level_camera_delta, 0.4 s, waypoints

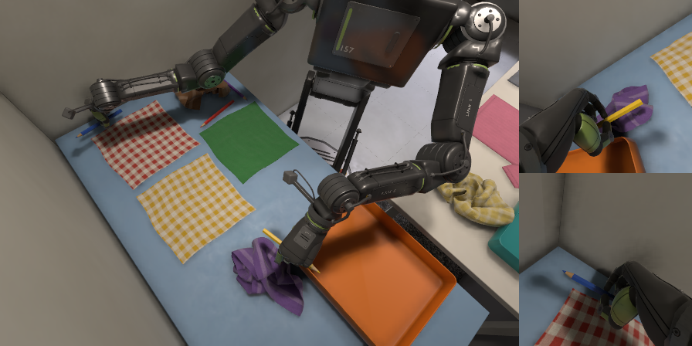R -491 803 598, -10 99 -9, -69 0 73, 0, tips 17 35 106, 19 56 108, 7 45 64, -10 42 58, -22 41 52. L 109 709 156, 0 100 1, 62 -1 79, 0, tips 18 -35 107, 19 -56 108, 6 -44 64, -10 -42 58, -22 -41 52. Base. Camera 830, 5 88 46, 100 -5 0

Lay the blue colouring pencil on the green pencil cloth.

R608453494500462501499t500503498i501496498m500500500r500500500l501499501 L489514584500510500499t501496498i501504498m500500500r500500500l501501501 B500500500
